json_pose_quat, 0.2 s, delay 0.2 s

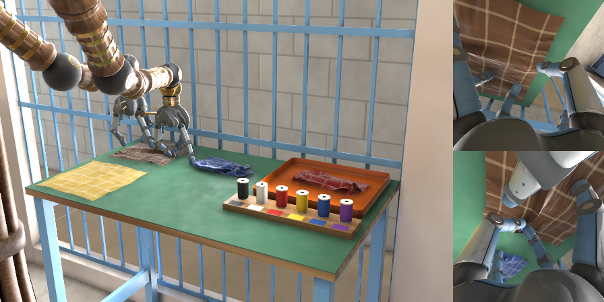R 760 23 -4, 0 0 -100, 93 -38 0, 0, tips 0 -22 175, 116 0 177, 0 -4 172, -116 0 177. L 765 218 13, 0 0 -100, -93 38 0, 55, tips 0 37 179, 146 0 158, 0 -38 179, -146 0 157. Base. Camera -658 -1056 618, 81 49 -33, 51 -86 -2
{"right": {"position": [0.760, 0.023, -0.004], "rotation": [0.001, -0.829, -0.559, 0.000], "gripper": 0.000, "thumb": [0.000, -0.022, 0.175], "index": [0.116, 0.000, 0.177], "middle": [0.000, -0.004, 0.172], "ring": [-0.116, 0.000, 0.177]}, "left": {"position": [0.765, 0.218, 0.013], "rotation": [0.001, -0.559, 0.829, 0.002], "gripper": 0.055, "thumb": [0.000, 0.037, 0.179], "index": [0.146, 0.000, 0.158], "middle": [0.000, -0.038, 0.179], "ring": [-0.146, 0.000, 0.157]}, "base": [0.000, 0.000, 0.000]}

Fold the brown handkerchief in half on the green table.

{"right": {"position": [0.761, 0.024, 0.001], "thumb": [0.000, -0.005, 0.166], "middle": [0.000, -0.026, 0.154]}, "left": {"index": [0.146, 0.000, 0.157], "middle": [0.000, -0.037, 0.179]}}
